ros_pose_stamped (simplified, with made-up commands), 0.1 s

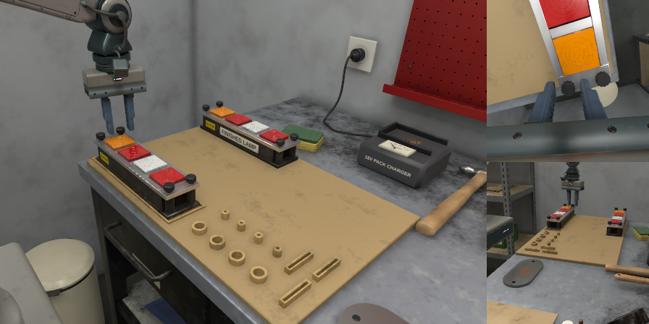R 425 405 81, 1 -1 -100, -99 17 -1, 30. Base. Camera 110 -321 415, 60 65 -48, 75 -66 5
pose: {position: {x: 0.4247, y: 0.4053, z: 0.0806}, orientation: {x: -0.645, y: 0.765, z: -0.006, w: 0.001}}
gripper: {position: 0.0304}
base: {forward: 0.0000, left: 0.0000, turn_left: 0.000}

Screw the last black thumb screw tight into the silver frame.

pose: {position: {x: 0.4247, y: 0.4056, z: 0.0814}, orientation: {x: -0.815, y: 0.579, z: -0.006, w: -0.004}}
